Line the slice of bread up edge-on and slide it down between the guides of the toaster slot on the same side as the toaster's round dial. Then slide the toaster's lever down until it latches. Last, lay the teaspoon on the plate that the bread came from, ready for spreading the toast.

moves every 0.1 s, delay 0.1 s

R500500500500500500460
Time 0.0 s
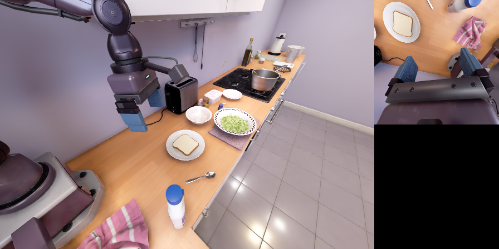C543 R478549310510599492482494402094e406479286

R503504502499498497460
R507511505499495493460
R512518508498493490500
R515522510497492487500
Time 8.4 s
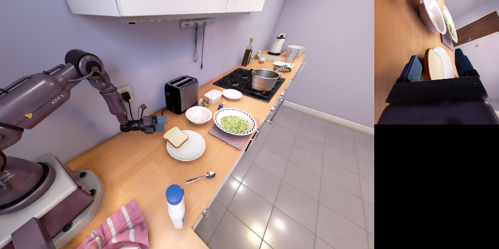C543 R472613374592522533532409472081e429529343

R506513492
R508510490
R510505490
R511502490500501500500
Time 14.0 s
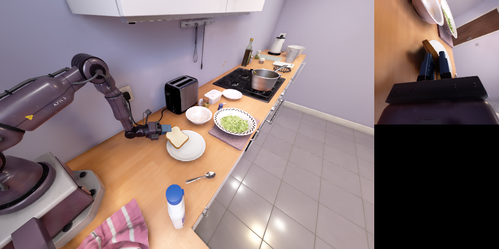C543 R480616366592522532531409472015e433530341

hold
R500500500500500500497
hold
hold
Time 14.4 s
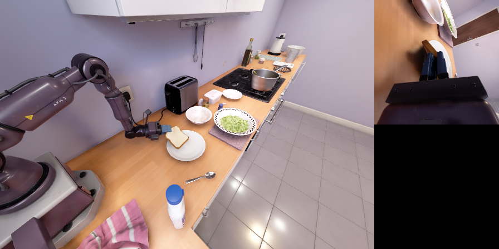C543 R480616366592522532532409472008e433530341

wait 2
R502496498503501503500
R503491497508502506505e508487489
R505486496511504508500e510481484
R506484495513504510497
R506484494514504511500
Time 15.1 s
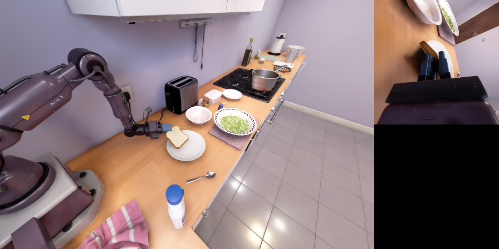C543 R481612364591526532537415462013e435525337

R505484494514505511500
R506484494514506511500
R506485494514506510500
R506487494514507509500
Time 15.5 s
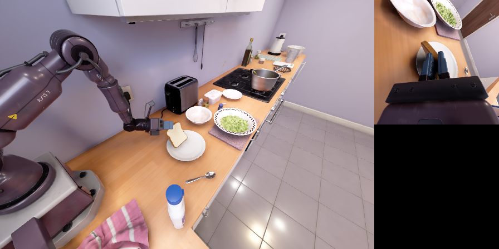C543 R483606362589533532546430445010e438515329

R507489493514508509500
R508490493514509509500
R507491493513510508500
R507492492513511507500
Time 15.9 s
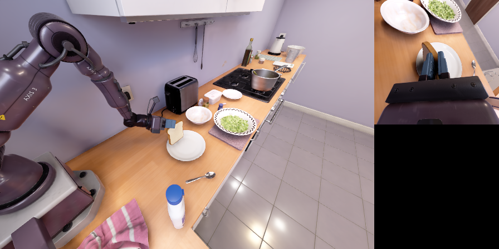C543 R487600359587540529547454424010e439509322

R507493492513511507500
R508494492513511507500
R508494493513512507500
R507495493512512507500e504495487
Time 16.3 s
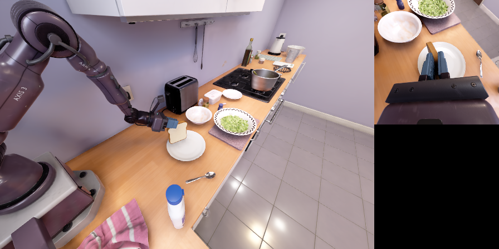C543 R490597356587545523537475410010e440506317

R507494492512511507500
R506495493511510506500
R505496495508508504500
R503498498505504503500
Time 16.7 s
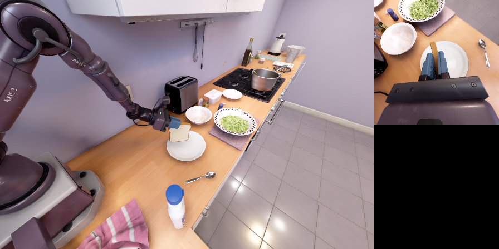C543 R493595352585550517522495403010e441503311

R501499499502501501500
hold
hold
hold
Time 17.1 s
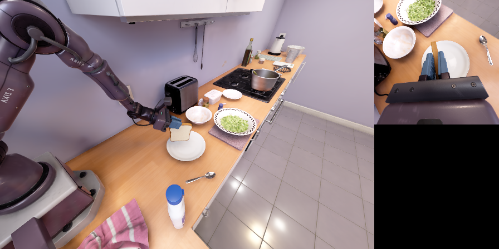C543 R493594352584551516518500402010e441503310

hold
hold
hold
hold
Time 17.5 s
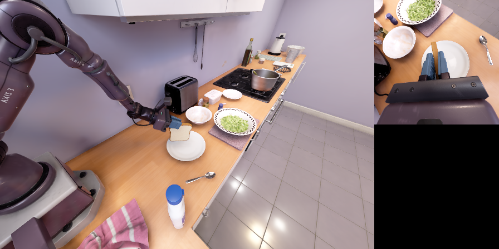C543 R493594352584551516519500402010e441503310

hold
hold
hold
R501496510501498499500
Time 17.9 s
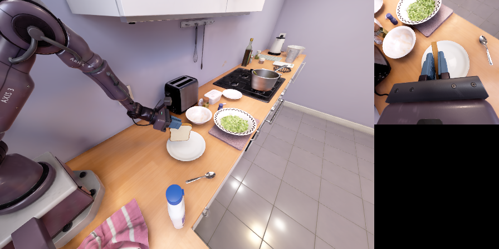C543 R493594352584551516519500402010e441503310

R501491521503495497500
R502486534505492494500
R503481544507490493500
R506478550507489493500
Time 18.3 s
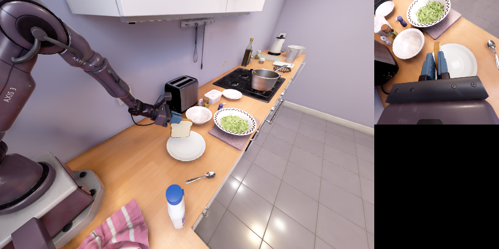C543 R494591360585547524525503403010e441503312

R509475550506489493500
R513473548504491494500
R518472545502493495500
R521471542501494496500e502508508
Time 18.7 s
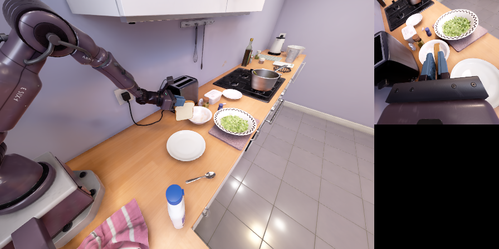C543 R498580382584535540540508409010e440505317

R523470540501495497500
R524470540500496497500
R523470541500495497500
R518471543499494498500
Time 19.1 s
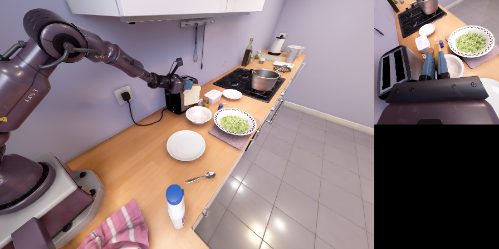C543 R508567400583531547547507412010e440510322

R511473545498492498500
R496478547496489500500
R481484547495486501500e496518516
R470490544494485502500e498516512
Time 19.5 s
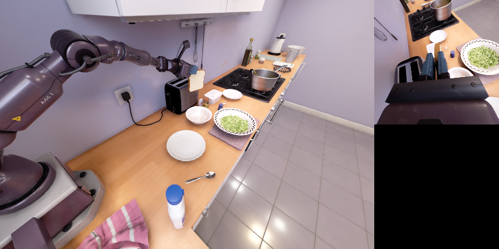C543 R511556419577531555557503418010e438518330

R467495538493485503500
R473497529495488502500
R483498518497492501500
R491500509498496501500
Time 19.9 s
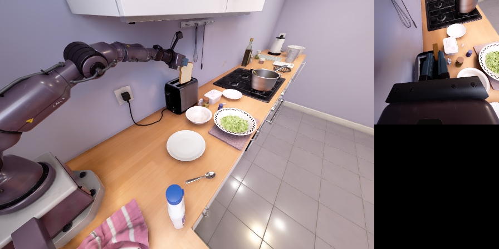C543 R499553436564539567573499431010e437524335

R497500503
hold
hold
hold
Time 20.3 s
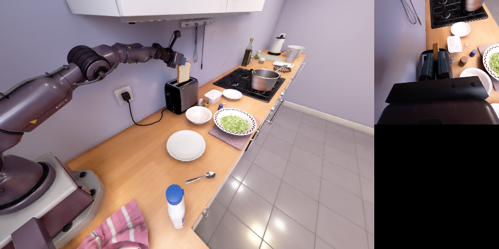C543 R496553438561541568575498434010e437526336

hold
hold
R500500500501500499500
R501500499504500498500
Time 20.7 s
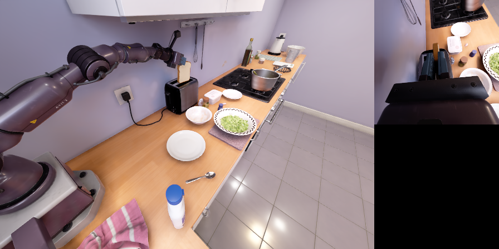C543 R497553438561541568575498434010e437526336

R502503498506499498500
R502508498505499499500
R502512499
R501515500
